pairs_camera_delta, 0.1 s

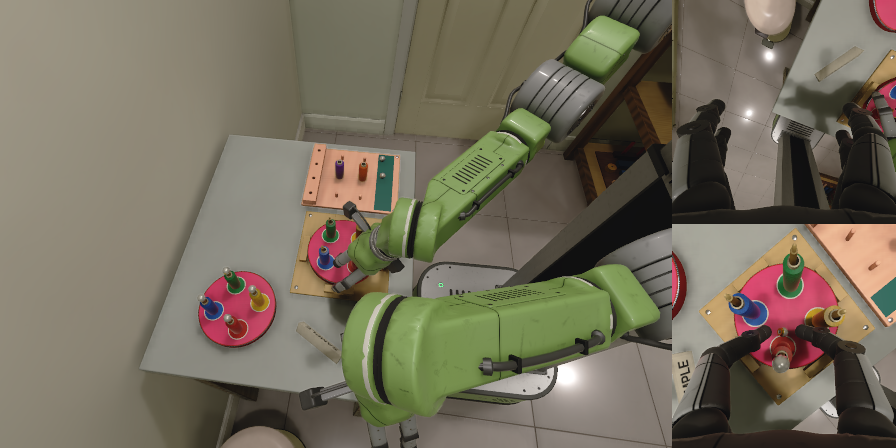R 40 65 715, -27 23 94, 71 -60 35, 25, tips 19 -21 146, 18 20 146, -18 71 143, -18 -71 143. L 52 223 486, 1 51 86, -26 -83 50, 126, tips 18 74 147, 18 -74 147, -18 -74 147, -18 74 147. Base. Camera 696, -1 -51 -86

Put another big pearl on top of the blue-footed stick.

R: position x=+0 y=+0 z=+1 rotation rx=-0.1 ry=+0.0 rz=+0.0 grip=+1 thumb thumb_x=+0 thumb_y=+0 thumb_z=+0 index index_x=+0 index_y=+0 index_z=+0 middle middle_x=+0 middle_y=+4 middle_z=+0 ring ring_x=+0 ring_y=-3 ring_z=+0 | L: position x=+0 y=+0 z=+0 | base forward=+0 left=+0 turn_left=+0.0
